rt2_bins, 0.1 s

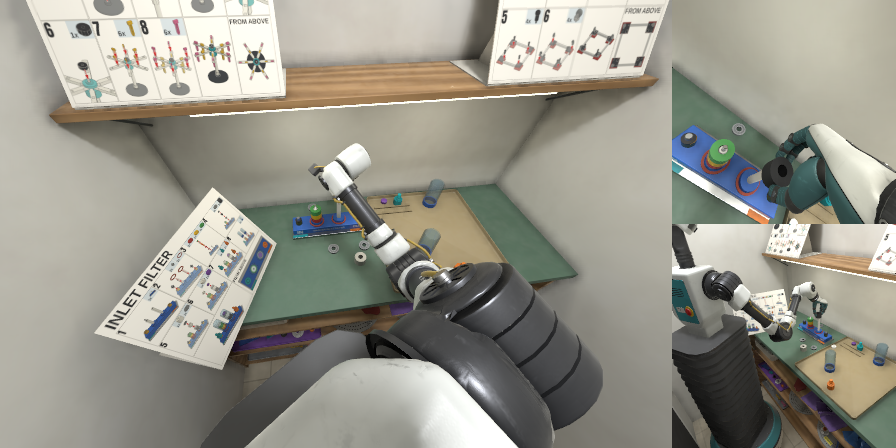R 510 -426 186, 0 0 -100, 88 -47 0, 33, tips 14 19 124, 24 67 125, 6 67 125, -10 43 56, -22 42 51. Base. Head -38 50. Camera 53 -52 720, 50 -39 -77, -62 -79 0

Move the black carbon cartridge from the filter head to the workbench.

0 115 132 124 128 128 128 206 128 128 128 128 128 128 128 128 128 128 128 128 128 128 128 128 128 128 128 128
